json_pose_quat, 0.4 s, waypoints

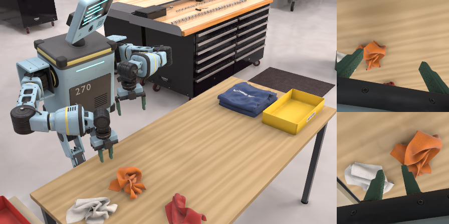R 477 -213 177, -2 -1 -100, 22 97 -1, 34. L 423 -2 313, 0 1 -100, 40 92 1, 110. Base. Camera 1553 -888 1138, -61 61 -51, 72 70 -2
{"right": {"position": [0.477, -0.213, 0.177], "rotation": [0.010, -0.112, -0.994, 0.006], "gripper": 0.034}, "left": {"position": [0.423, -0.002, 0.313], "rotation": [0.001, 0.204, 0.979, 0.006], "gripper": 0.110}, "base": [0.000, 0.000, 0.000]}

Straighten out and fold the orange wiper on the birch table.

{"right": {"position": [0.487, -0.207, 0.045], "rotation": [0.005, -0.176, -0.984, 0.001]}}
